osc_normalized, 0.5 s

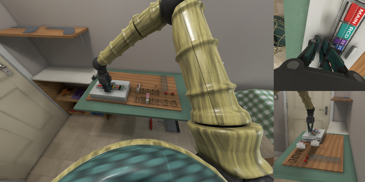R 695 105 100, 0 0 -100, 94 -34 0, 12. Base. Head -12 46. Camera 130 -17 628, 68 -14 -72, -21 -98 0

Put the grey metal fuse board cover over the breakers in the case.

[-0.002, 0.000, -0.038, 0.000, 0.000, 0.000, 1.00, 0.000, 0.000, 0.000, 0.000, 0.000]
